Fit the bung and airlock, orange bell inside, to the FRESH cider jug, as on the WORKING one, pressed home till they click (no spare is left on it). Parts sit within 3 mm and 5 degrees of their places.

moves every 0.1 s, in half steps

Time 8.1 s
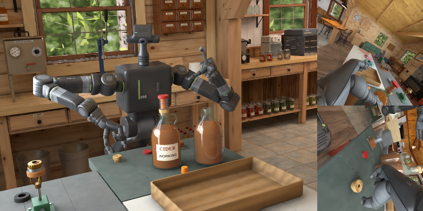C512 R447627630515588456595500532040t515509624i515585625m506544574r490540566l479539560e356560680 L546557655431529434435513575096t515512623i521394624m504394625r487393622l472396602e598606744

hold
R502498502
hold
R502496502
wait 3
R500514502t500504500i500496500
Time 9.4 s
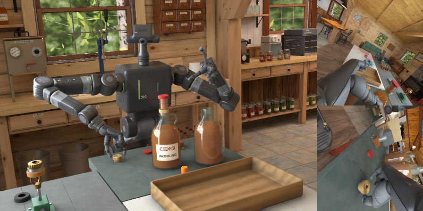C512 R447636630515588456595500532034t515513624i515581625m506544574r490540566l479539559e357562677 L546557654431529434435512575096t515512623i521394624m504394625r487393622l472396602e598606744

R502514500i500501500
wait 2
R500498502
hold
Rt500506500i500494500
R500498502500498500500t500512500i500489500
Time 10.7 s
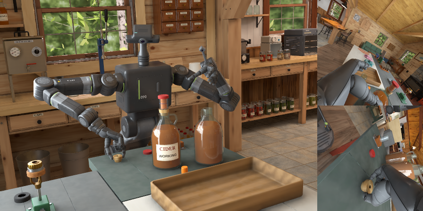C512 R447638630515588456594500533022t515521624i515573625m506544571r490540563l479539557e357563677 L546557655431529434435513575096t515512623i521394624m504394625r487393622l472396602e598606744

R502484500t501515497i502485497m500500497r500500497l501500498
R502460500m500500497r500500497l500500498
R504432500500498500500m500500497r500500497l500500498
R508412500500494500500
R516398498500492500500i501486497m500500497r500501497l500501498
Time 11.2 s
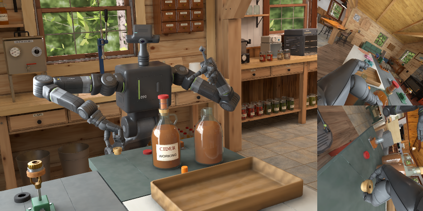C512 R448627630516588456594500535022t515521624i516572625m506544567r490540559l479540554e356560679 L546557655431529434435513575096t515512623i521394624m504394625r487393622l472396602e598606744

R524388498500492500500
R532386497502490500500m500500497l500501498
R538388497502490500500
R546392495500492500500m500501498r499501499l500501499
R554394493500492500500e549554417
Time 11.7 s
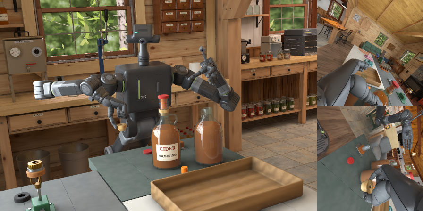C512 R456598629520588458591500542022t515521624i515572625m506544563r490541557l478541552e359566672 L546557655431529434435513575096t515512623i521394624m504394625r487393622l472396602e598606744

R560398491500490500500
R566402491500490500500r500502499l500500499
R572406493500490500500
R578410493500492500500
R582416493498492500500
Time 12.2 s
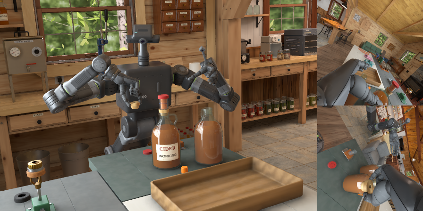C512 R473574627523589460587500550022t515521624i515572625m506545563r490543556l478542551e382573648 L546557654431529434435512575096t515512623i521394624m504394625r487393622l472396602e598606744

R586420493498492500500
R590424491500490500500
R594430491500490500500
R598438492498490500500
R602444492498492500500
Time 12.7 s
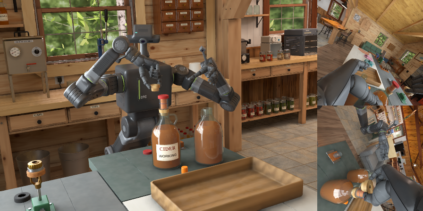C512 R497556624526589462582500557022t515521624i515572625m506545563r490543556l478542551e411564634 L546557654431529434435512575096t515512623i521394624m504394625r487393622l472396602e598606744

R604452490498492500500
R608460490498492498500
R612474488500490498500
R614486488500490498500
R610506488498492498500
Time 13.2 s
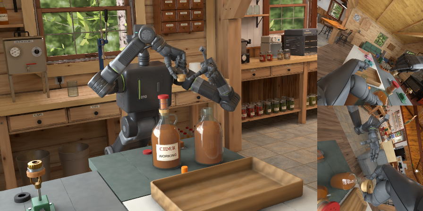C512 R525547621529589465577500563022t515521624i515572625m506545563r490543556l478542551e439553633 L546557655431529434435512575096t515512623i521394624m504394625r487393622l472396602e598606744

R606528488498492498500
R594552487498490498500
R574574491500490498500
R552586493500492498500t500514497
R530586494498494498500
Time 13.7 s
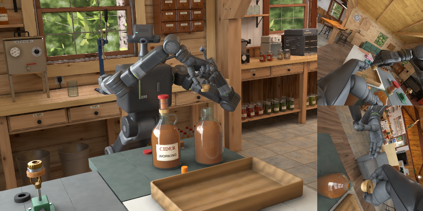C512 R548562618531589467572500569022t515521624i515572625m506545563r490543556l478542551e455557636 L547557655431529434435512575096t515512623i521394624m504394625r487393622l472396602e598606744

R514574498498494498500
R502554502500496498500
R498532502
R498514502500498500500
hold
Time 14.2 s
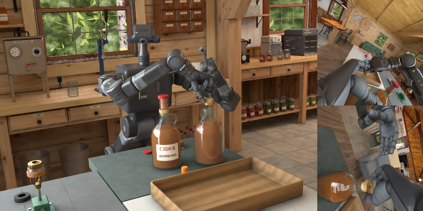C512 R550575618533589467570500571022t515521624i515572625m506545563r490543556l478542551e455565636 L546557655431529434435512575096t515512623i521394624m504394625r487393622l472396602e598606744

hold
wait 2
R496496500
R494496500
R494496500
hold
